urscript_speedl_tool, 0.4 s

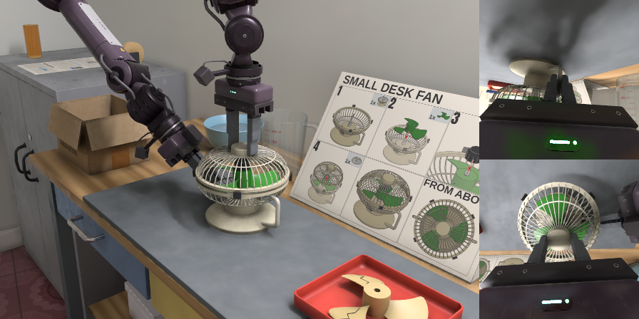R 7 317 886, 0 100 0, -68 0 73, 42. L -56 421 963, 67 71 -23, 32 1 95, 8. Base. Camera 483, 0 36 93, 100 0 0

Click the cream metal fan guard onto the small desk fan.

speedl(in_tool([0.001, 0.001, 0.027, 0.00, 0.00, 0.00]), a=5) # right
rq_move(182) # right
speedl(in_tool([0.000, 0.000, -0.001, 0.00, 0.00, 0.00]), a=5) # left
rq_move(254) # left
set_base([0.000, 0.000, 0.000])
